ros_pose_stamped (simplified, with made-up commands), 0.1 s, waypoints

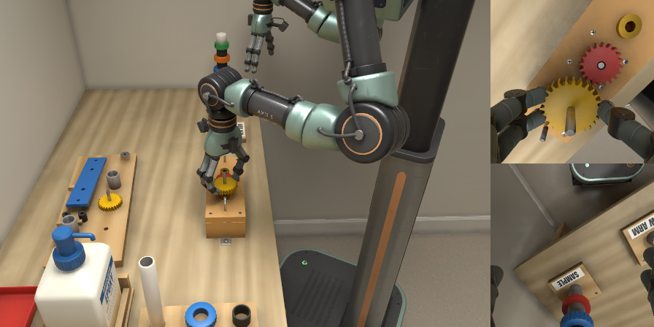R 395 -212 188, 0 0 -100, 0 100 0, 126, tips 0 -75 146, 12 74 147, -12 74 147. L 242 295 112, -2 0 -100, -41 -91 1, 45, tips 0 31 145, 12 -30 146, -12 -31 146. Base. Camera -159 991 751, 36 -72 -59, -89 -46 1
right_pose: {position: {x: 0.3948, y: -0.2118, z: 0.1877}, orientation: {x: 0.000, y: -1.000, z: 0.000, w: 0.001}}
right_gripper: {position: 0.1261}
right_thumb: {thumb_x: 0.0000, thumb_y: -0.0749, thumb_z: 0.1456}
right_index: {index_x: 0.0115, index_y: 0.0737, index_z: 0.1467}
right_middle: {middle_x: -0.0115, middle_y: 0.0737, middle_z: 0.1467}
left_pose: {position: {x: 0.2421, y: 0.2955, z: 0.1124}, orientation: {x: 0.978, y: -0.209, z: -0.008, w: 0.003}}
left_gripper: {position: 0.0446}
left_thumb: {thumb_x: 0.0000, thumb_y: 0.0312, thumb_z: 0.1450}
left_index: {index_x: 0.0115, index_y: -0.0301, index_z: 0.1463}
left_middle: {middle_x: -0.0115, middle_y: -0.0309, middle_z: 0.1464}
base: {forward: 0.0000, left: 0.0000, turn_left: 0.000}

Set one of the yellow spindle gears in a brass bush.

right_pose: {position: {x: 0.3945, y: -0.2122, z: 0.1878}, orientation: {x: 0.000, y: -1.000, z: 0.000, w: 0.001}}
right_index: {index_x: 0.0115, index_y: 0.0736, index_z: 0.1468}
right_middle: {middle_x: -0.0115, middle_y: 0.0736, middle_z: 0.1468}
left_pose: {position: {x: 0.2432, y: 0.2956, z: 0.1059}, orientation: {x: 0.977, y: -0.213, z: -0.007, w: 0.001}}
left_gripper: {position: 0.0296}
left_thumb: {thumb_x: 0.0000, thumb_y: 0.0114, thumb_z: 0.1389}
left_index: {index_x: 0.0115, index_y: -0.0143, index_z: 0.1423}
left_middle: {middle_x: -0.0115, middle_y: -0.0141, middle_z: 0.1424}
base: {forward: 0.0003, left: 0.0000, turn_left: 0.000}
